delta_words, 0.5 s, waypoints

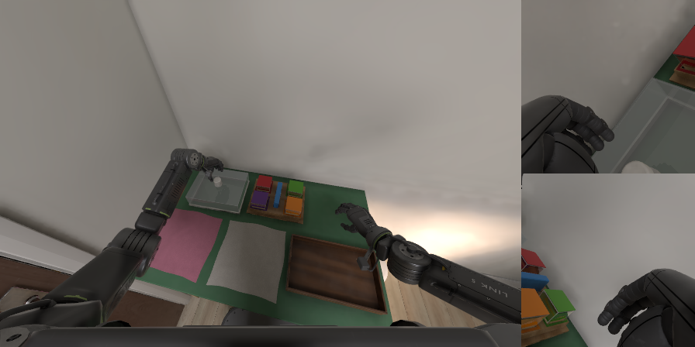R 266 531 265, -14 88 46, -26 -48 84, 29, tips 13 19 104, 17 60 105, 4 60 105, -11 60 102, -23 63 92. L -196 578 500, 0 100 0, -44 0 -90, 53, tips 12 -6 105, 18 -72 105, 4 -72 105, -11 -73 102, -23 -74 91. Base. Head 0 49. Camera 720, 0 75 66, 100 0 0

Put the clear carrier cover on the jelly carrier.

R right 0 open 1t500500500l500500500 L left 1 down 41 near 1 close 40t500480500i500523500m500523500r500522500l500522500 B500500500
